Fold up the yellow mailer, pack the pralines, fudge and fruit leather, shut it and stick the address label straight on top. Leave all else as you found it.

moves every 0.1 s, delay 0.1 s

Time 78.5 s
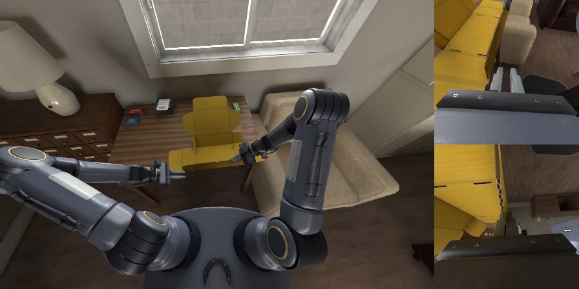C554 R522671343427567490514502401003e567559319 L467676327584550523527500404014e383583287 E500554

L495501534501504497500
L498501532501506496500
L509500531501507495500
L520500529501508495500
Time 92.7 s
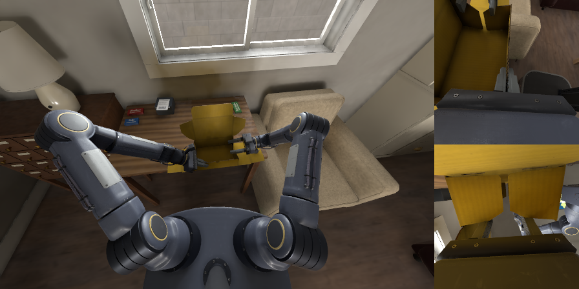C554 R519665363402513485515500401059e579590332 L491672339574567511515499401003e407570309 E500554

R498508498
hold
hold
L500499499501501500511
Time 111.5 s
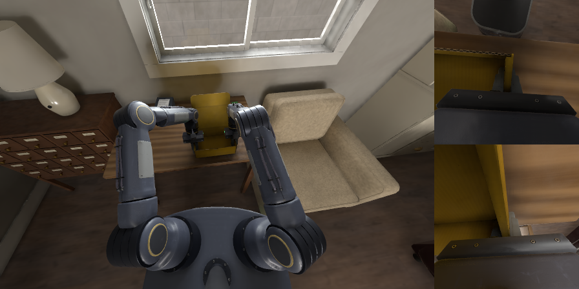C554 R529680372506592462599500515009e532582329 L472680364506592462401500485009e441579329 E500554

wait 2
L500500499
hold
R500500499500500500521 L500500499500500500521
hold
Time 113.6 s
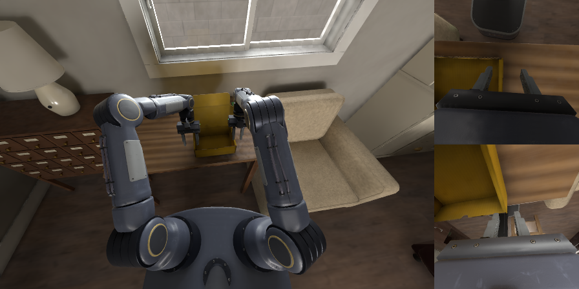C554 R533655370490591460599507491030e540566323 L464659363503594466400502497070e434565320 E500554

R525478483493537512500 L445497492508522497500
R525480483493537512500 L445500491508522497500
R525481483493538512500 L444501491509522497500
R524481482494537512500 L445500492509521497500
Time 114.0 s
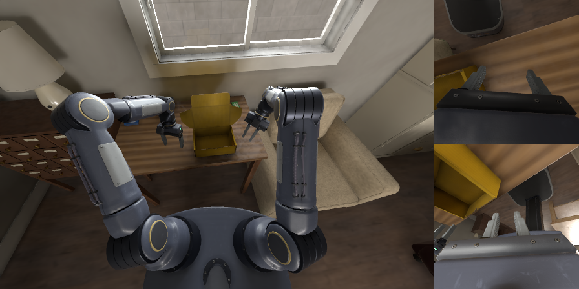C554 R544646363453582467577519439030e557556317 L440659359498598478405505530084e421559309 E500554

R525480482494538512500e531479477 L443500492509522497500
R525480482493538512500 L445500491508522497500
R524481483493537512500 L445500491508522497500e472498473
R524482483494536512500 L446500492509521497500e473500473
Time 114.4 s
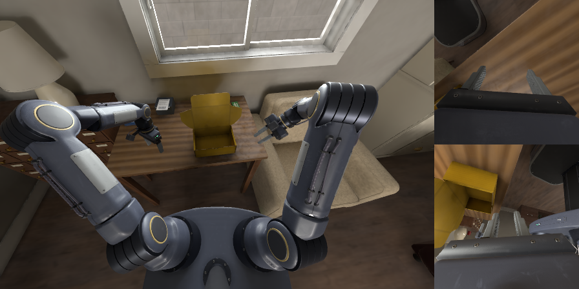C554 R553639357430571490534521409030e567549309 L419659356498599490417504556084e412556300 E500554

R523482484494535511500 L447501492508520498500e476501474
R514488490496522507500 L468500494505513499500
R505496496 L489500498
hold
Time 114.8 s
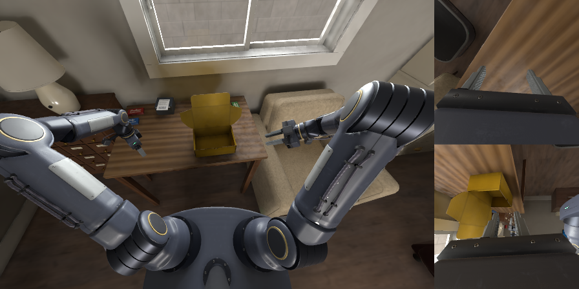C554 R561633352423561516493516402030e576542297 L401660354500600500432500574084e403556290 E500554

hold
R500499498500500500500
hold
L501498499
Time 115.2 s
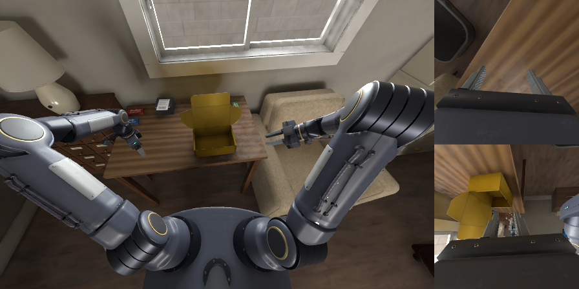C554 R561633352423562516493516402030e575542296 L402660354500600500432500574084e403556290 E500554

hold
hold
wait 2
B503506493
B509516481
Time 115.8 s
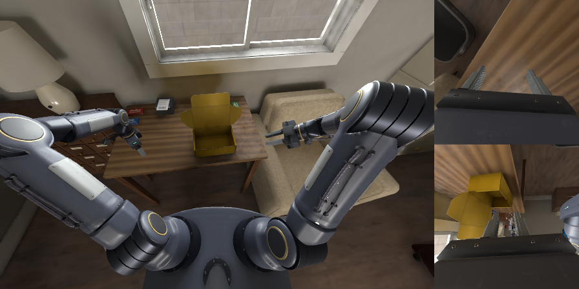C554 R561633352423562516493516402030e575542296 L402660354500600499432500573084e403556290 E500554

B516527467
B522536455
B527544445
B531550438
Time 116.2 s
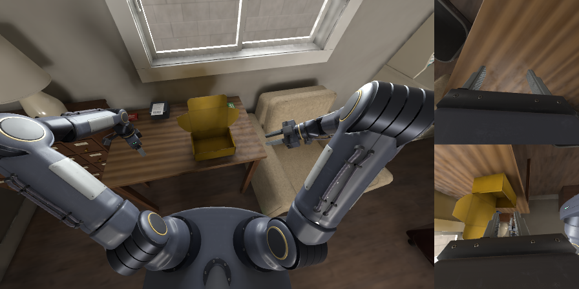C554 R560633352423562516493516402030e574542297 L402659354499600500432500573084e401556294 E500554

B534554433
B534555432
B532552435
B531549438
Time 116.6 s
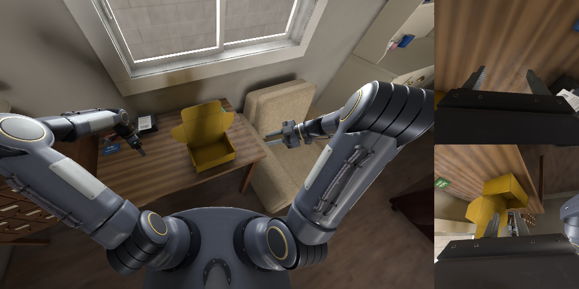C554 R561633352423562516493516402030e574542296 L402660354500600499432500573084e402556294 E500554

B527543446
B521535456
B514525469
B508515482
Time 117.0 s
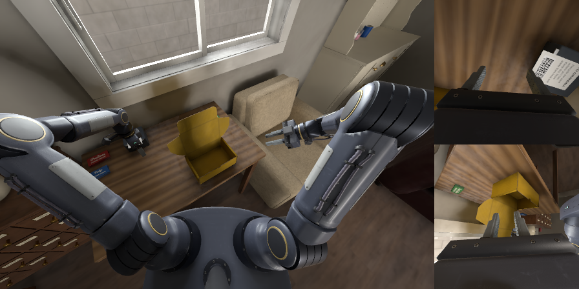C554 R561633352423562516493516402030e576542296 L402660354500600499432500573084e403556291 E500554

hold
hold
hold
hold
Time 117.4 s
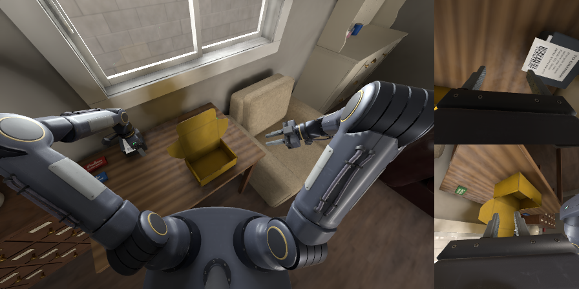C554 R561633352423561516493516402030e575542296 L402659354499600499432500573084e403556290 E500554

hold
hold
hold
L479499495
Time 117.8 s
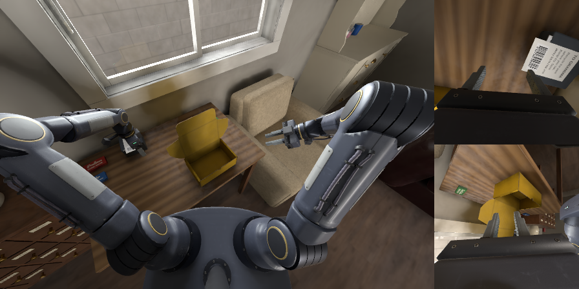C554 R561633352423562516493516402030e575542296 L402660354500600499432500573084e403556290 E500554

L457499491
L448500490
L449500490
L449499490
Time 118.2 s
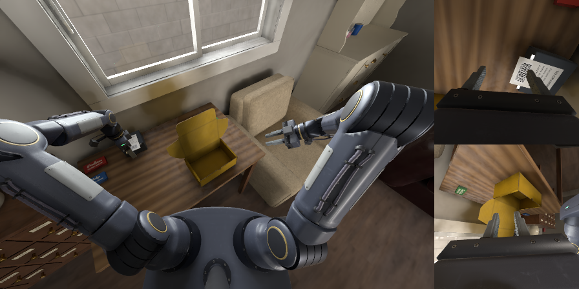C554 R561633352423562516493516402030e576542296 L385660351500600499432500573084e398559286 E500554

L448499490
L450500490
L450500490
L450499490
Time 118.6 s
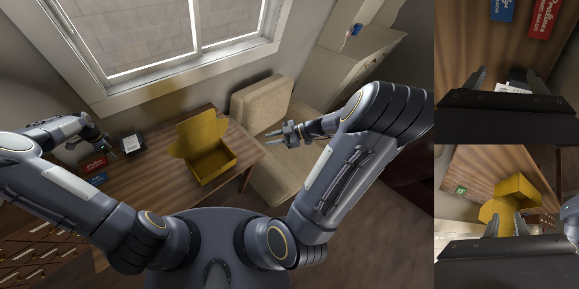C554 R561633352423562516493516402030e576542296 L362660346500600499432500574084e392565284 E500554

L451499490501499500500
L450499490
L452499490
L471500494
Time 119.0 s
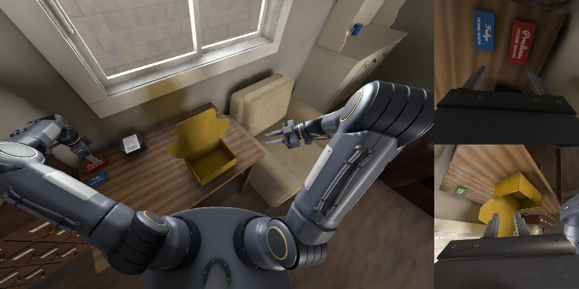C554 R561633352423562516493516402030e576542297 L340660342500600500432500573084e385576285 E500554

L491499497
hold
hold
hold
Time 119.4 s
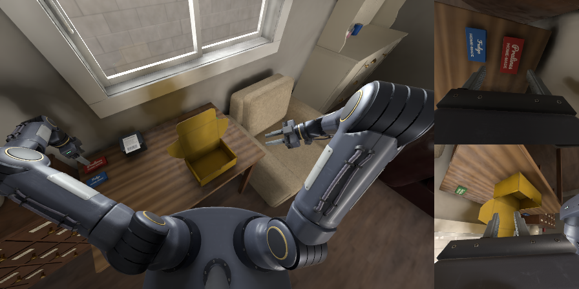C554 R561633352423562516493516402030e576542297 L335660341500600500432500573084e385577285 E500554

L501499500
L498512501500502500500
L493534503500504500500
L491545503500504500500e490536509
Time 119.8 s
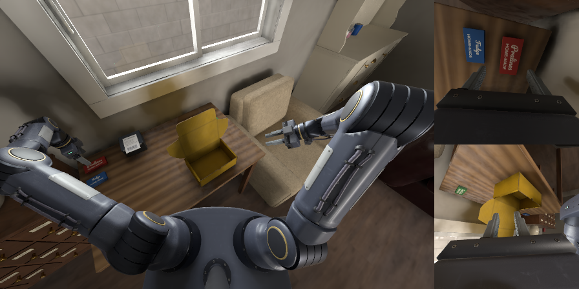C554 R561633352423562516493516402030e575542297 L334666342500600500434500575084e383582287 E500554

L494540502500503500500e492532506
L498529500
L500525499
L500518499
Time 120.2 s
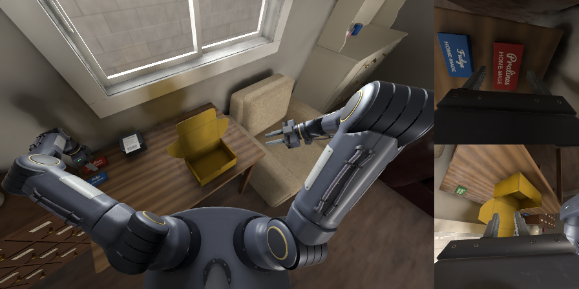C554 R561633352423562516493516402030e576542296 L332681343501600500436500577084e381593289 E500554

hold
L501501500
hold
hold
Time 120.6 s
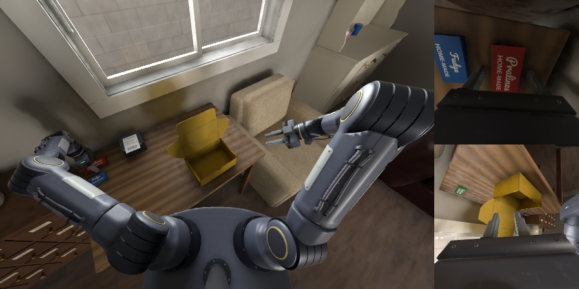C554 R561633352423562516493516402030e576542296 L332684343500600500436500577084e381594289 E500554

hold
L501498499
hold
L501498500
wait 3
L501499499500500500497
hold
hold
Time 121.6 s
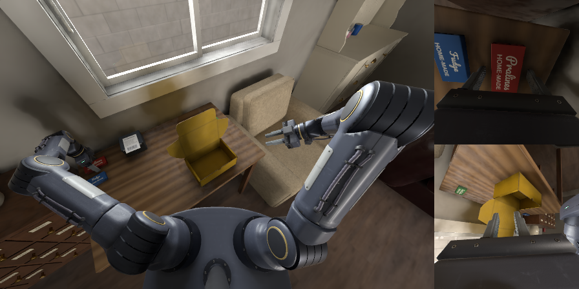C554 R561633352423562516493516402030e576542296 L332684343500600500436500577082e381594289 E500554

L501499499500500500497
hold
L500498499500500501497
L500498499
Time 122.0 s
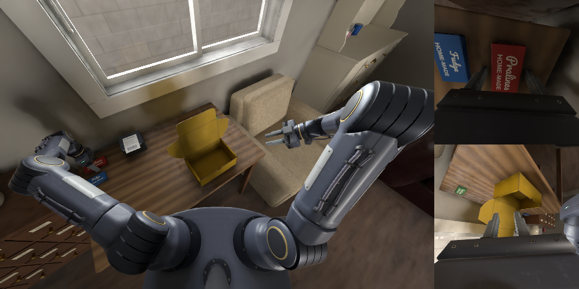C554 R561633352423562516493516402030e576542296 L332684343500600500436500577075e381594289 E500554

L501499499501500500497
L501499499
L501498499500500500497
hold
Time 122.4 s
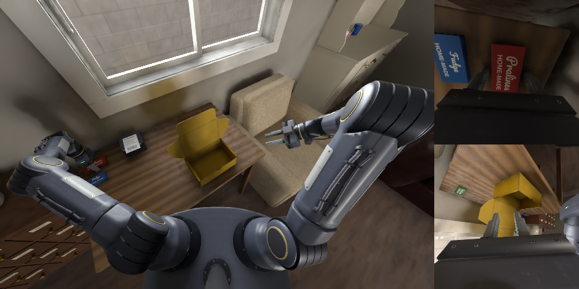C554 R561633352423562516493516402030e576542296 L332684343500600500436500577069e381594289 E500554

L501499499500500500497
L500499499
L500499499500500500497
hold
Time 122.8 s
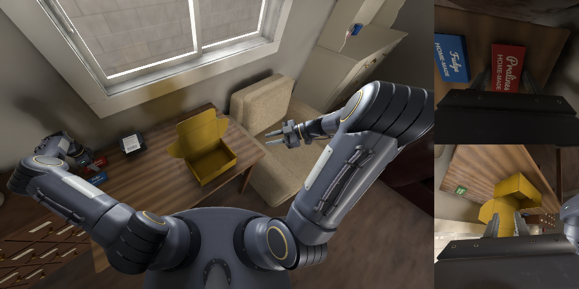C554 R561633352423562516493516402030e576542296 L332684343500600500436500577063e381594289 E500554

L501499500500500500497
hold
L501499499500500500497
hold
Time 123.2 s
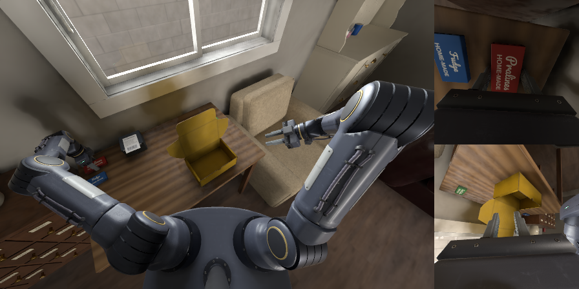C554 R561633352423562516493516402030e576542296 L332684343500600500436500577057e381594289 E500554

L501499499500500500497
hold
L501498499500500500497
hold
L501499499501500501497
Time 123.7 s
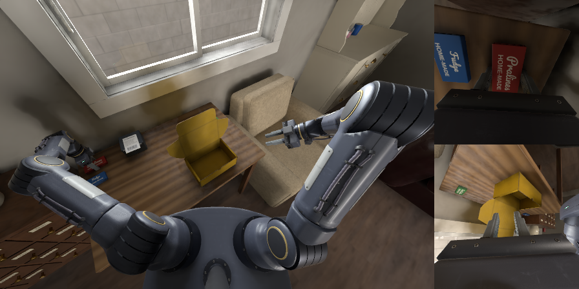C554 R561633352423562516493516402030e576542296 L332684343500600500436501577055e381594289 E500554

hold
L500499499500500500500
L500499499500500500497
L501499500500500500500
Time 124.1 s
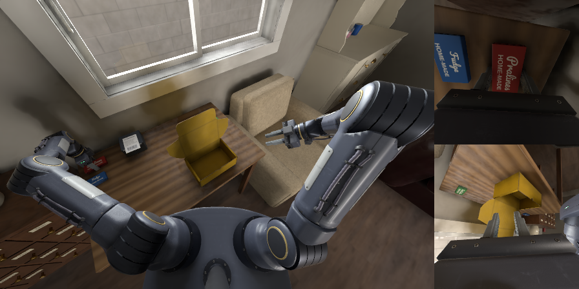C554 R561633352423562516493516402030e576542296 L332684343500600500436500577055e381594289 E500554

hold
hold
L501474499
L501450499
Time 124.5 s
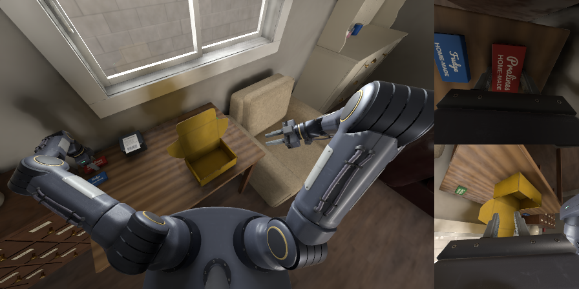C554 R561633352423562516493516402030e576542296 L333681343500600500436500577055e381592289 E500554

L506438497500499501500
L515446495500498500500
L529458491500495500500
L544475485500492499500
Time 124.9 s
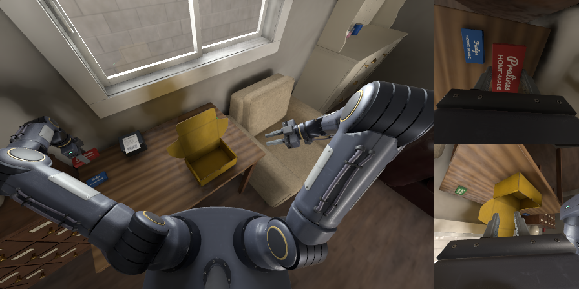C554 R561633352423562516493516402030e576542296 L339658341500600500433500574055e386574283 E500554

L553488482500490499500
L557494481500489500500
L558498482500489500500
L558498482500489500500e521471484
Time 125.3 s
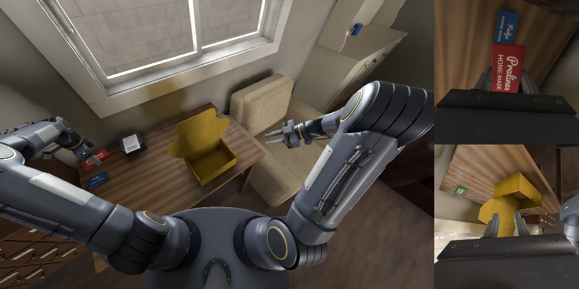C554 R561633352423562516493516402030e576542296 L362655334499600500422499563055e396556275 E500554

L556498482500490499500
L557498481500490499500
L557498481500490499500
L557498481500489499500
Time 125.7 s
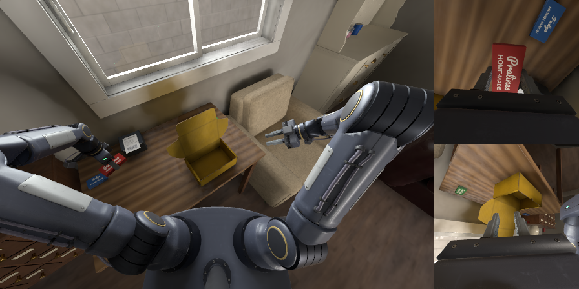C554 R561633352423562516493516402030e575542297 L386654327500600501413499550055e405545269 E500554

L557498482499489500500
L556498482499490500500
L555499482500490499500
L555499482500490499500
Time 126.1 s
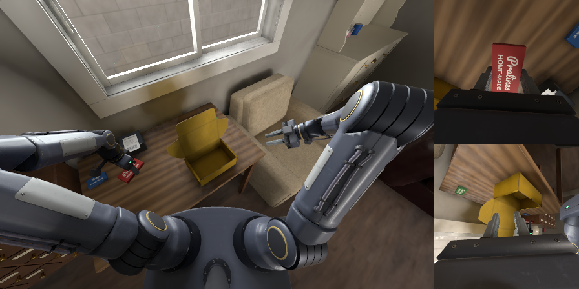C554 R561633352423562516493516402030e575542297 L411654319500600500407499535055e414539265 E500554

L555498482500490499500
L557498482500489499500
L556498485500488500500
L556499490500488500500
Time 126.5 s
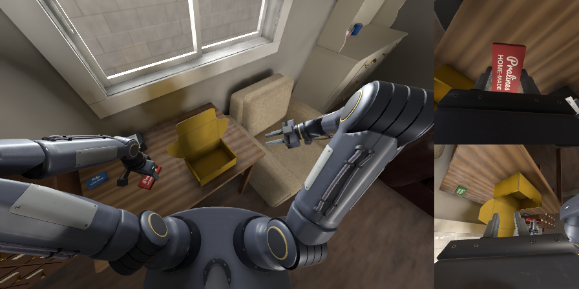C554 R561633352423562516493516402030e575542297 L432654313500600500403500522055e419536263 E500554

L557500500500486499500
L556500510500485499500
L553500521500484499500e504512548
L550501529500483499500e510514551
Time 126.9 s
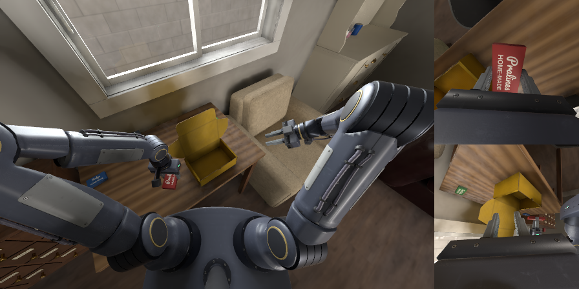C554 R561633352423562516493516402030e575542297 L459654317499600500400499499055e421539278 E500554

L547502532500482499500e518515549
L547501533500482500500e524515545
L548500534500482500500
L547501533501483499500
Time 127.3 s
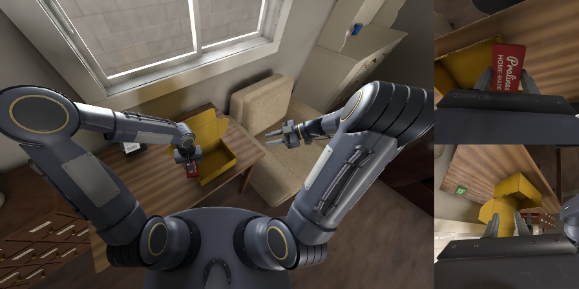C554 R561633352423562516493516402030e575542296 L479655331499600499404499473055e430545298 E500554

L548501534501482499500
L546501533500483500500
L546501534500483500500
L543501531501484499500
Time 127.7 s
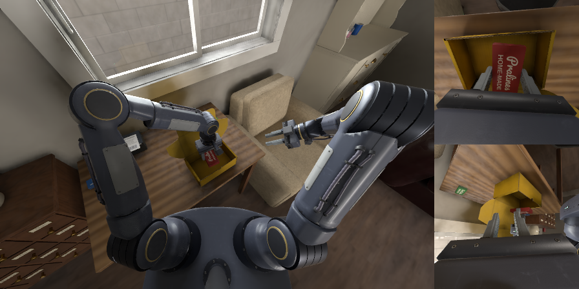C554 R560633352423562516493516402030e575542296 L499656346499600499414499449055e446552311 E500554

L527500519501490499500
hold
L499499500
hold
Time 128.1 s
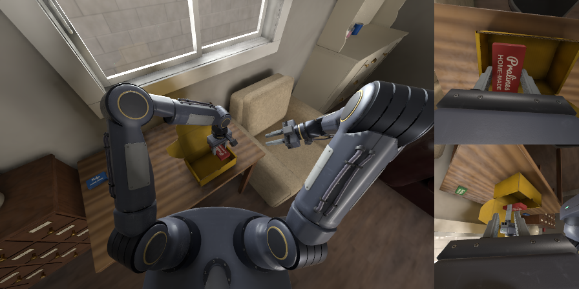C554 R560633352423562516493516402030e575542296 L506656352500600500419500441055e452554314 E500554

L499502499
L497519499e501510509
L496538499e504518516
L495543499e507521517
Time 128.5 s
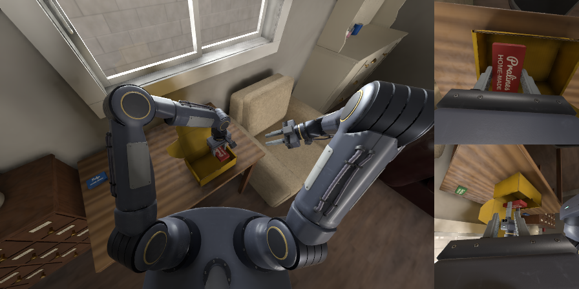C554 R560633352423562516493516402030e575542296 L506664352500600500419500441055e453558318 E500554

L496539499e508520515
L497531499
L499522499
L500517499
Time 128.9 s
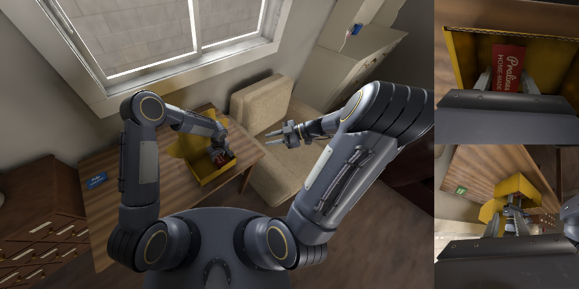C554 R560634352423562516493516402030e575542296 L504678352500600500419500441055e455564322 E500554

L500515500
L499509500
hold
hold
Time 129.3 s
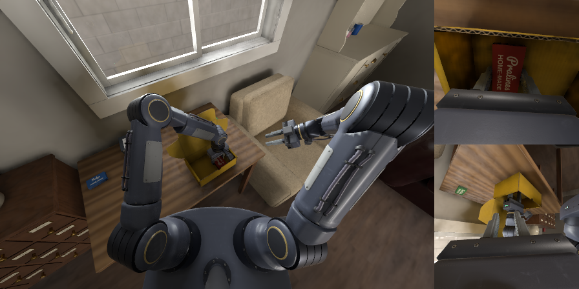C554 R560633352423561516493516402030e575542296 L505683352500600500419500441055e457568324 E500554

hold
hold
L499500499
L498500499
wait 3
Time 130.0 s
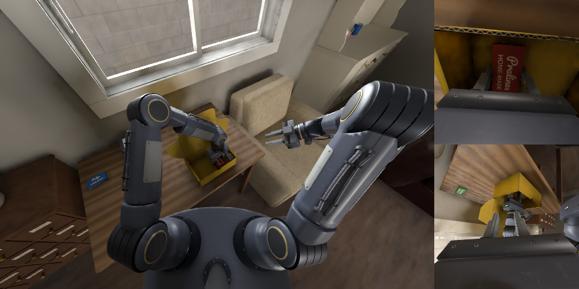C554 R560634352423561516493516402030e575542296 L504683352500600500419500441055e457568324 E500554

L500499499500500500514
hold
hold
hold
hold
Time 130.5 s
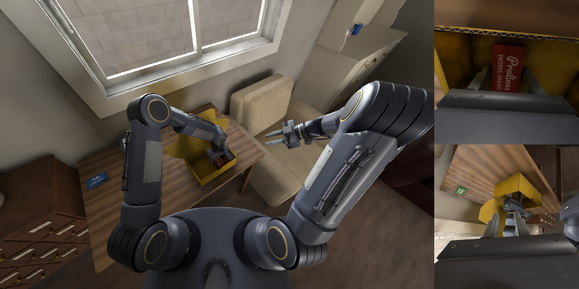C554 R560634352423561516493516402030e575542296 L504683352500600500419500441069e457568324 E500554

L499500499
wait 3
L499474499500500500511
L498449498
L495437496e479468476
L489444491500503500500e476472476
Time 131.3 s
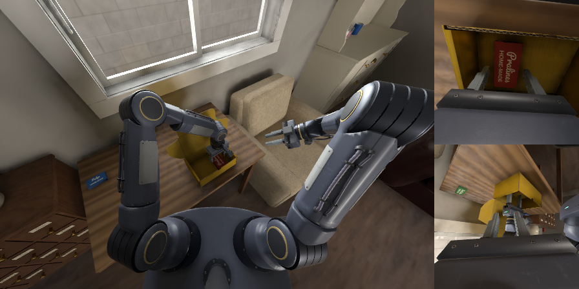C554 R560633352423561516493516402030e575542296 L504669351500600500419500441071e452558318 E500554

L474463482500509500500e470476476
L460480471500514500500e464478473
L452493465500517501500e463482472
L450496463500518500500
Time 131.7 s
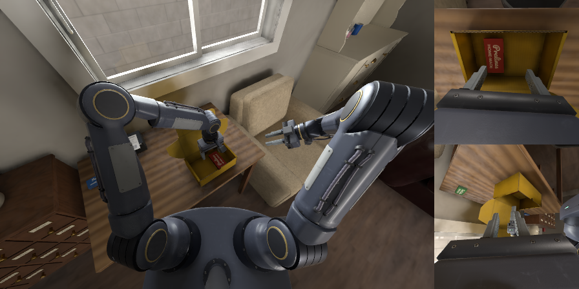C554 R560634352423561516493516402030e575542296 L492655342500600501411500454080e437548305 E500554

L451498464499518500500
L451498464499518500500
L451498463500518501500
L450498463500518501500
